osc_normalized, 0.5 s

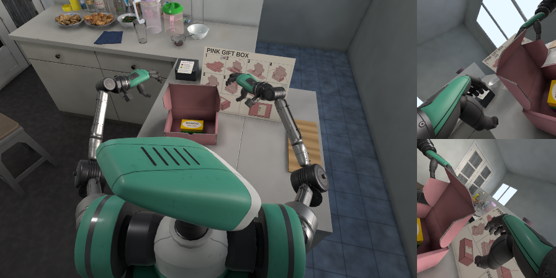R 744 -120 984, 41 36 -84, 62 56 55, 65, tips 15 7 125, 21 87 125, 4 87 125, -12 88 121, -27 89 109. L 743 227 984, 40 -36 -84, -62 57 -54, 65, tips 15 -7 124, 21 -87 125, 4 -87 125, -13 -88 122, -27 -88 110. Base. Camera -115 -34 1672, 64 1 -76, 5 -100 2

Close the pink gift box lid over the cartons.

[-0.054, 0.404, 0.000, 0.000, 0.000, 0.000, -0.34, 0.000, 0.000, 0.000, 0.000, 0.000, 0.000, 0.000, 0.000, 0.000, 0.000, 0.000, 0.000, 0.000, 0.000, 0.000, -0.054, -0.397, 0.000, 0.000, 0.000, 0.000, -0.35, 0.000, 0.000, 0.000, 0.000, 0.000, 0.000, 0.000, 0.000, 0.000, 0.000, 0.000, 0.000, 0.000, 0.000, 0.000, 0.000, 0.000, 0.000]
